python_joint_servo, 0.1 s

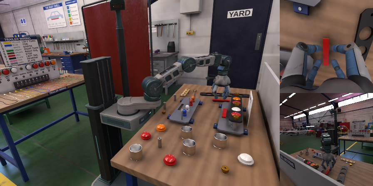R joints -27 -17 56 42 1 82 -12, 582 445 48, 0 0 -100, 56 83 -1, 53, tips 0 -36 157, 37 0 157, 0 36 158, -36 0 157. Torso joints 540. Base. Camera 642 -802 524, -48 80 -35, 87 49 -7
arm.servo_j([-0.478, -0.301, 0.986, 0.733, 0.011, 1.427, -0.212])
arm.gripper.move(0.053)
arm.move_thumb(0.000, -0.036, 0.157)
arm.move_index(0.037, 0.000, 0.157)
arm.move_middle(0.000, 0.036, 0.158)
arm.move_ring(-0.036, 0.000, 0.157)
torso.move(0.540)
base.move(0.000, 0.000, 0.000)

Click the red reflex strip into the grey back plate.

arm.servo_j([-0.460, -0.323, 0.995, 0.786, 0.004, 1.364, -0.201])
arm.gripper.move(0.054)
arm.move_index(0.036, 0.000, 0.157)
arm.move_middle(0.000, 0.036, 0.157)
